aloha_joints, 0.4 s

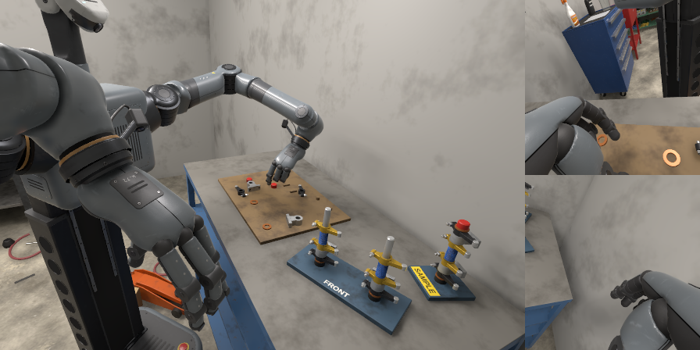R joints 58 88 -32 105 -98 79 -146, 548 -258 331, 0 0 -100, 100 0 0, 96, tips 17 -13 122, 29 106 123, 6 107 125, -18 107 121. L joints 56 98 -65 102 136 -85 -78, 411 385 135, -27 8 -96, 10 99 6, 25, tips 17 -18 123, 26 -75 125, 6 -44 75, -13 -40 66. Torso joints 688. Base. Camera 743 -440 586, -38 81 -44, 90 44 3
[0.980, 1.702, -1.140, 1.784, 2.368, -1.480, -1.361, 0.26, 0.017, -0.018, 0.123, 0.026, -0.075, 0.125, 0.006, -0.044, 0.075, -0.013, -0.040, 0.066, 1.009, 1.529, -0.551, 1.838, -1.710, 1.383, -2.556, 1.00, 0.017, -0.013, 0.122, 0.029, 0.106, 0.123, 0.006, 0.107, 0.125, -0.018, 0.107, 0.121, 0.688, 0.000, 0.000, 0.000]

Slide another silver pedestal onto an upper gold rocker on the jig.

[0.822, 1.869, -1.207, 1.838, 2.349, -1.483, -1.646, 0.26, 0.017, -0.017, 0.124, 0.026, -0.076, 0.125, 0.006, -0.044, 0.075, -0.013, -0.040, 0.065, 1.009, 1.529, -0.552, 1.838, -1.712, 1.383, -2.556, 1.00, 0.017, -0.013, 0.122, 0.029, 0.106, 0.124, 0.006, 0.107, 0.125, -0.018, 0.107, 0.121, 0.688, 0.000, 0.000, 0.000]
